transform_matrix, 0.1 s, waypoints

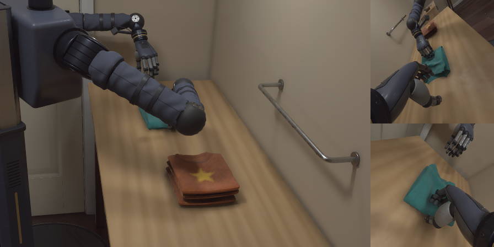R 469 -131 20, 2 5 -100, 46 89 5, 33, tips 15 22 124, 21 71 126, 5 71 125, -13 72 122, -27 74 110. L 544 128 109, -2 -9 -100, 23 97 -9, 60, tips 15 -9 124, 21 -84 125, 4 -84 125, -12 -85 122, -28 -87 109. Camera -617 -1355 864, 62 64 -46, 75 -66 7
right matrix: -0.887 0.461 0.023 0.469 0.461 0.886 0.050 -0.131 0.002 0.055 -0.998 0.020; gripper: 0.033; thumb: 0.015 0.022 0.124; index: 0.021 0.071 0.126; middle: 0.005 0.071 0.125; ring: -0.013 0.072 0.122; little: -0.027 0.074 0.110
left matrix: -0.974 0.227 -0.015 0.544 0.228 0.969 -0.093 0.128 -0.007 -0.094 -0.996 0.109; gripper: 0.060; thumb: 0.015 -0.009 0.124; index: 0.021 -0.084 0.125; middle: 0.004 -0.084 0.125; ring: -0.012 -0.085 0.122; little: -0.028 -0.087 0.109

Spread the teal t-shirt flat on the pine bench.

right matrix: -0.884 0.468 0.017 0.470 0.468 0.883 0.032 -0.129 0.000 0.036 -0.999 0.017; gripper: 0.024; thumb: 0.015 0.026 0.124; index: 0.021 0.065 0.126; middle: 0.004 0.066 0.125; ring: -0.013 0.067 0.122; little: -0.027 0.070 0.110
left matrix: -0.973 0.228 -0.017 0.544 0.229 0.970 -0.082 0.128 -0.002 -0.084 -0.996 0.108; index: 0.021 -0.085 0.125; ring: -0.012 -0.085 0.121; little: -0.027 -0.087 0.110
